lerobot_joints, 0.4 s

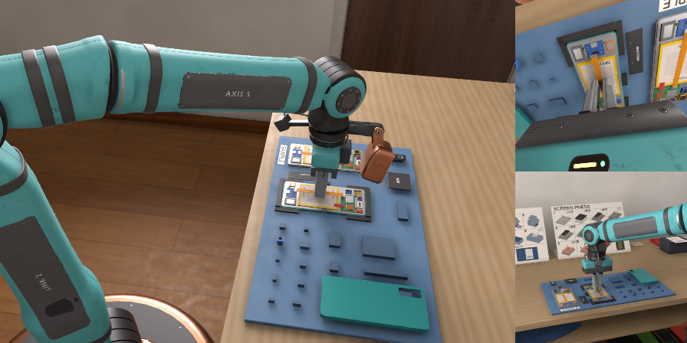R joints -32 -12 117 0 75 34, 452 246 36, 0 0 -100, 3 100 0, 8. Camera 400 -477 666, -8 77 -64, 99 11 2
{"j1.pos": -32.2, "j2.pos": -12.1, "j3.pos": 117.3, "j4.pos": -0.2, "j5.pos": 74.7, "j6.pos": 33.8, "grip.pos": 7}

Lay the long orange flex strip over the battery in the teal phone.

{"j1.pos": -32.3, "j2.pos": -12.1, "j3.pos": 117.7, "j4.pos": 0.1, "j5.pos": 74.2, "j6.pos": 33.8, "grip.pos": 6}
